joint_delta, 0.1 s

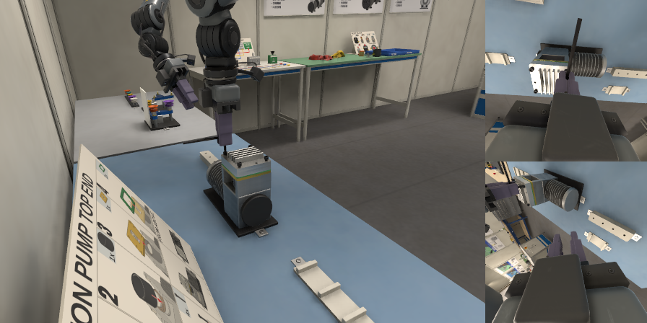R joints 54 86 -94 115 -36 24 115, 299 -292 227, 0 71 -70, 0 -70 -71, 20. L joints 78 0 -105 83 -73 -10 145, 406 -50 199, 0 0 -100, -48 -88 0, 4. Torso joints 655. Base. Camera 854 408 434, -67 -61 -42, -66 75 -3

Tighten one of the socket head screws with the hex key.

L496497497494504498496496 B500500500
